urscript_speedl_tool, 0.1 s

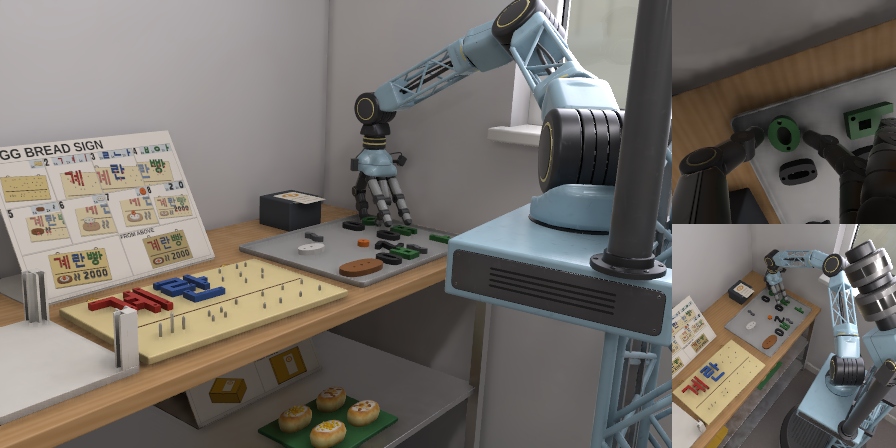R 106 463 1890, 0 100 0, 49 0 -87, 51, tips 0 -38 176, 30 122 159, 0 36 178, -30 125 157. Camera 490, 1 25 97, 100 -3 0

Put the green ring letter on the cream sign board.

speedl(in_tool([0.000, 0.000, 0.000, 0.00, 0.00, 0.00]), a=5)
rq_move(183)
set_thumb([0.000, 0.020, 0.000])
set_index([0.000, 0.000, 0.000])
set_middle([0.000, -0.031, 0.001])
set_ring([0.000, 0.000, 0.000])
